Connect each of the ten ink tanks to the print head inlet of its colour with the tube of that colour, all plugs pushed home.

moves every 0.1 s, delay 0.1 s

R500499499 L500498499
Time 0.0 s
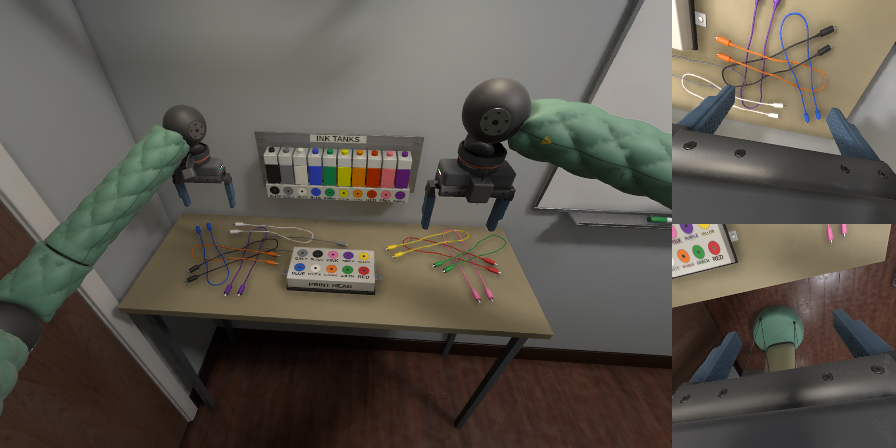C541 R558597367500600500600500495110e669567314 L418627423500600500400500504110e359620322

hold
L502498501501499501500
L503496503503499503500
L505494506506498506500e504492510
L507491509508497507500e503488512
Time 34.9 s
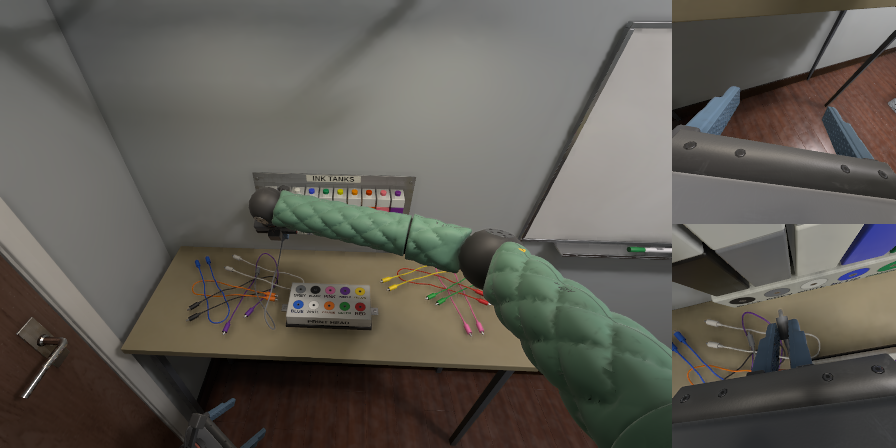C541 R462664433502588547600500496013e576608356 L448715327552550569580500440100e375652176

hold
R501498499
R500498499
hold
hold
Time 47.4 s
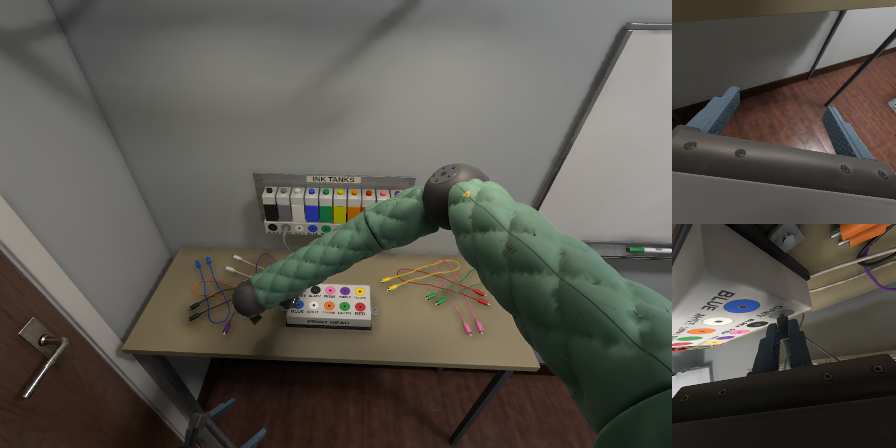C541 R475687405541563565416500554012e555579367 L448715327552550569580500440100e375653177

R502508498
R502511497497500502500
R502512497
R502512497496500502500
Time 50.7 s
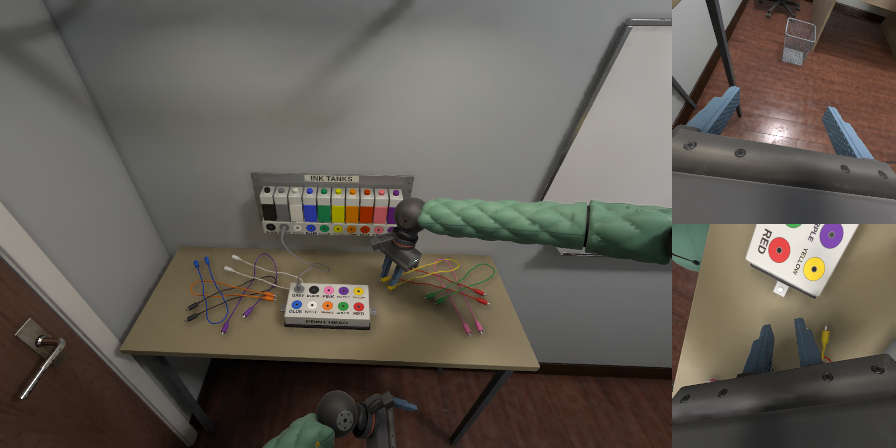C541 R541678403475595483444500583026e645584334 L549715317586550496496500400100e403683239

R522519526491506515500e493528496 L499498499
R516517522493505512500
R510514518495504510500
R504511512496503507500
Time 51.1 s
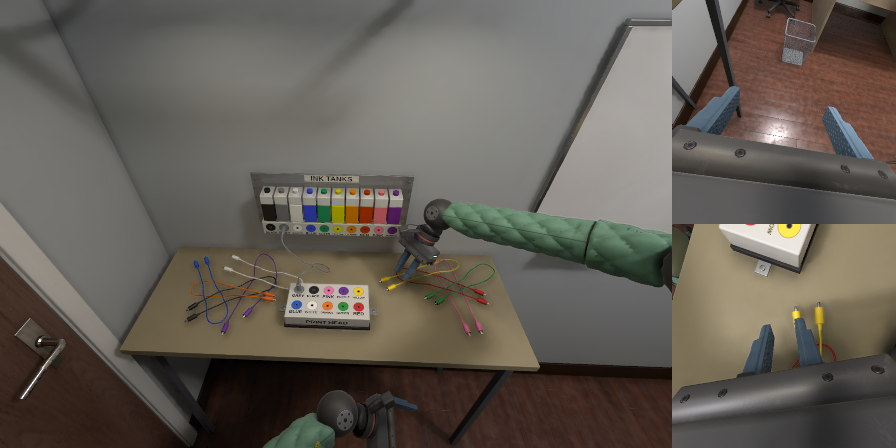C541 R550686414454585474451500587026e643594332 L549715317586550496496500400100e403683239

R502507508498502504500
R500502504499501502500
hold
hold
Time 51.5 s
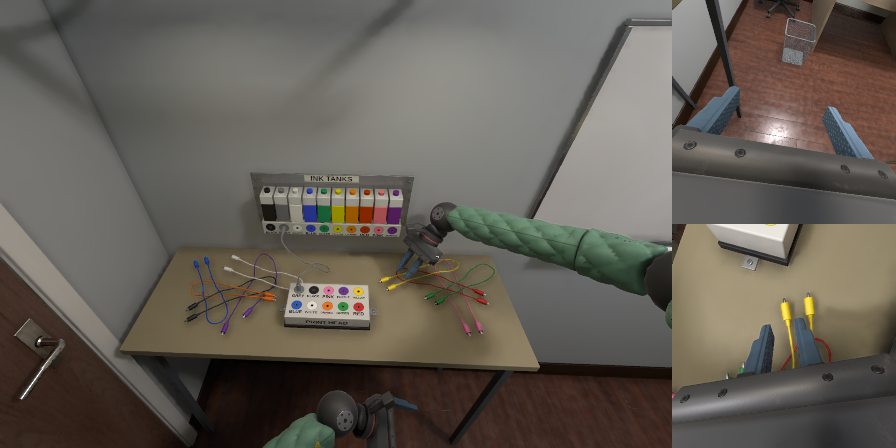C541 R552689417448581472453500588026e642598332 L549715317586550497496500400100e403683239

R499498499
L499499499
hold
R498498499 L498499499
R497498499 L497499499
hold
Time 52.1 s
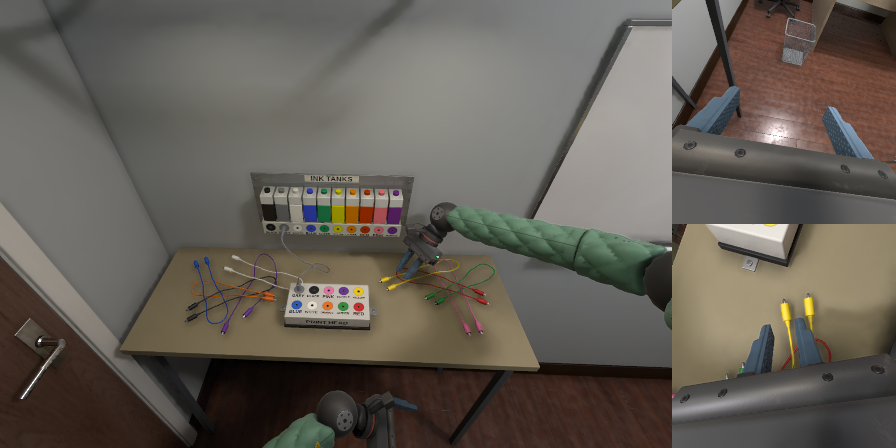C541 R551689417448581472453500588026e641597332 L549715317586550497496500400100e403683239

hold
R499499499
hold
R497500498
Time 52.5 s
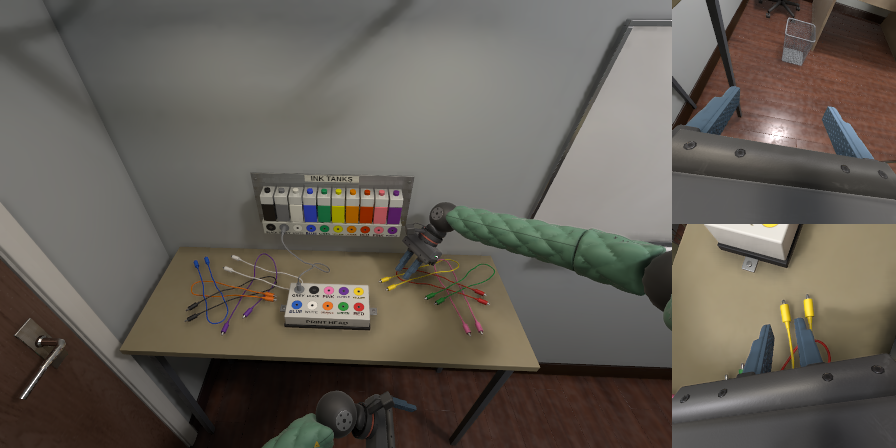C541 R551690417448581472453500588026e641598332 L549715317586550497496500400100e403683239

R493504496
R489509494500501501500
R487513493
R489515494e487511505
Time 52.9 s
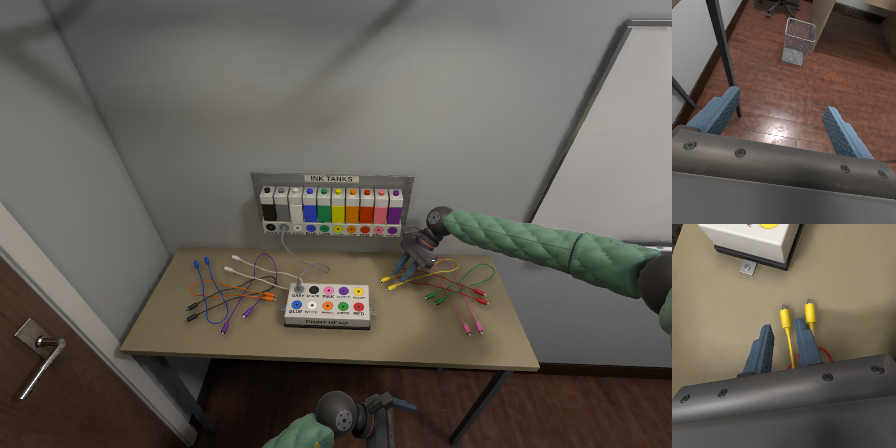C541 R548693416447580473453500589026e640600332 L549715317586550497496500400100e403683239

R491515495500500501500e487510505
R494513497
R496511497
R498507498
